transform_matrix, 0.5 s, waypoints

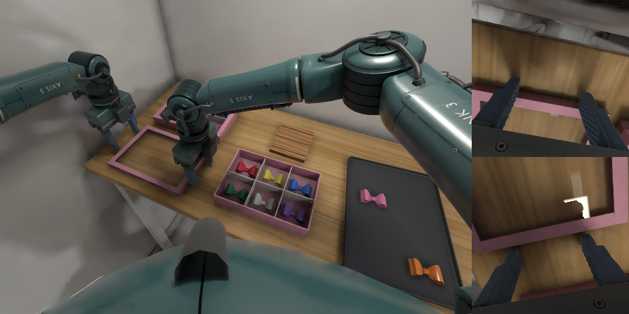R 463 43 23, 0 0 -100, 86 -51 0, 68. L 598 256 26, -1 0 -100, 85 -53 -1, 68. Base. Head -6 50. Camera 106 -8 488, 64 -7 -77, -10 -99 0
right matrix: 0.512 0.859 -0.004 0.463 0.859 -0.512 0.002 0.043 -0.001 -0.004 -1.000 0.023; gripper: 0.068
left matrix: 0.529 0.849 -0.008 0.598 0.849 -0.529 0.001 0.256 -0.003 -0.007 -1.000 0.026; gripper: 0.068
base: 0.000 0.000 0.000
head: -0.105 0.873

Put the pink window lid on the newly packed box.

right matrix: 0.513 0.858 -0.005 0.467 0.858 -0.513 -0.001 0.050 -0.004 -0.004 -1.000 0.019
left matrix: 0.530 0.848 -0.006 0.595 0.848 -0.530 0.002 0.251 -0.002 -0.006 -1.000 0.022
